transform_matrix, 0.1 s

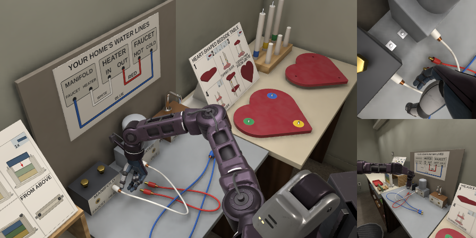R 351 -502 81, 50 59 -64, -54 -37 -76, 36, tips 11 18 104, 19 65 104, 5 66 105, -8 34 52, -18 34 46. Base. Camera 300 303 1056, -12 -75 -65, -99 15 0
matrix: 0.682 -0.536 0.498 0.351 -0.719 -0.367 0.590 -0.502 -0.133 -0.760 -0.636 0.081; gripper: 0.036; thumb: 0.011 0.018 0.104; index: 0.019 0.065 0.104; middle: 0.005 0.066 0.105; ring: -0.008 0.034 0.052; little: -0.018 0.034 0.046
base: 0.000 0.000 0.000

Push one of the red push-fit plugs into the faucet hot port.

matrix: 0.769 -0.472 0.430 0.316 -0.638 -0.526 0.563 -0.499 -0.039 -0.707 -0.706 0.083; gripper: 0.032; thumb: 0.012 0.017 0.104; index: 0.019 0.062 0.105; middle: 0.005 0.062 0.105; ring: -0.008 0.034 0.054; little: -0.018 0.033 0.047
